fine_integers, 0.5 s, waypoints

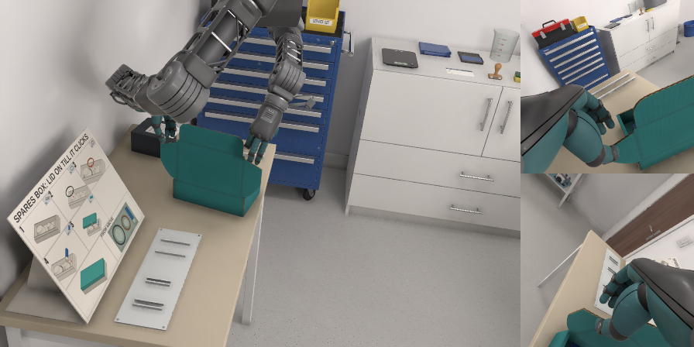R -4 190 211, 21 -12 -97, 53 85 1, 23, tips 15 29 124, 23 65 125, 6 67 125, -10 40 66. L 229 43 200, -22 14 -96, 52 86 1, 25, tips 15 -28 124, 24 -68 125, 6 -68 125, -10 -41 66. Base. Camera 351 1560 1017, -22 -83 -52, -97 21 9
-385,18989,21067,7943,27938,-865,2280,1542,2862,12375,2339,6541,12502,628,6742,12483,-980,4020,6554,22864,4313,19988,-7724,-27786,-1109,2496,1492,-2800,12419,2366,-6817,12532,591,-6774,12533,-990,-4070,6576,0,0,0

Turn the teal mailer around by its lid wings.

401,18320,17236,8046,27912,-880,1613,1549,3179,12463,2365,6264,12558,626,6311,12545,-980,4019,6633,21684,4687,16146,-7851,-27755,-1133,149,1664,-4611,11890,2256,-5675,12270,590,-5707,12230,-990,-4060,6315,-1,-12,0
